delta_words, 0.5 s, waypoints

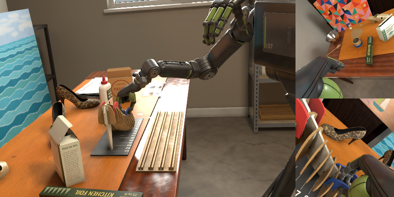R -138 519 1438, -10 99 3, -99 -11 13, 11, tips 15 33 124, 24 59 125, 7 60 125, -10 42 58, -22 41 53. L 193 142 902, 0 100 0, 92 0 38, 96, tips 15 12 123, 21 -106 124, 4 -106 125, -13 -107 122, -28 -104 102. Base. Camera 625, -3 31 95, 100 8 0

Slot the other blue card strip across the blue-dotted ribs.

R right 14 up 22 away 13 tipnear 2 ccw 1 tipright 6 open 1t500499500i500501500m500501500r500497506l501499506 L right 0 B500500500
